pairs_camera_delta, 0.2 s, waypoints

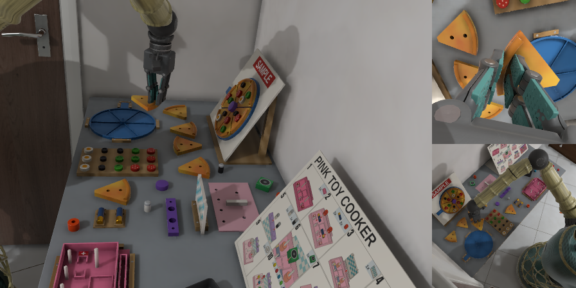R -183 -147 1260, -13 86 50, -95 -26 20, 13. Camera 683, 11 -86 -50

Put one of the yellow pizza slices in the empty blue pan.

position x=-19 y=+5 z=+46 rotation rx=+0.3 ry=+1.4 rz=+0.7 grip=-4
